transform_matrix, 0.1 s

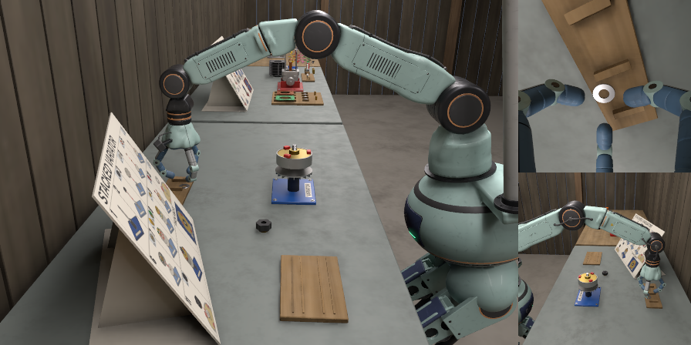R 631 2 36, 0 0 -100, 61 -79 0, 44, tips 0 -31 133, 25 15 133, -25 15 133. Base. Camera 372 1157 512, 5 -93 -37, -100 -5 0
matrix: 0.791 0.612 -0.003 0.631 0.612 -0.791 -0.005 0.002 -0.006 0.002 -1.000 0.036; gripper: 0.044; thumb: 0.000 -0.031 0.133; index: 0.025 0.015 0.133; middle: -0.025 0.015 0.133
base: 0.000 0.000 0.000

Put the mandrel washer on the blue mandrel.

matrix: 0.787 0.616 -0.005 0.631 0.616 -0.787 -0.003 0.001 -0.006 -0.001 -1.000 0.036; gripper: 0.039; thumb: 0.000 -0.028 0.133; index: 0.023 0.014 0.133; middle: -0.023 0.014 0.133
